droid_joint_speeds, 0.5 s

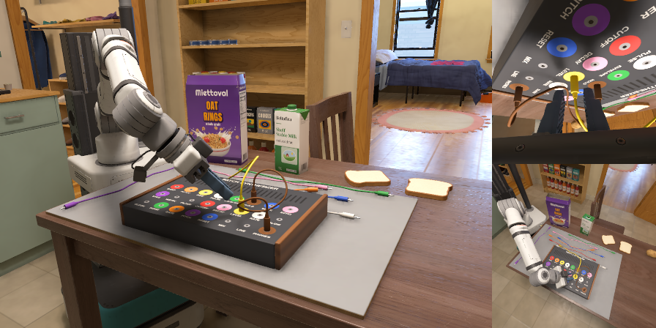R joints 17 51 62 46 65 -100, 792 -72 108, 32 59 -74, -89 46 -3, 22. Torso joints 341. Base. Camera 1381 -498 392, -74 61 -30, 64 77 -3

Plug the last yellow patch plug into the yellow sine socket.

[0.00, -0.46, 0.24, -0.66, 0.03, 0.86, 0.80, 0.000, 0.000, 0.000, 0.000]
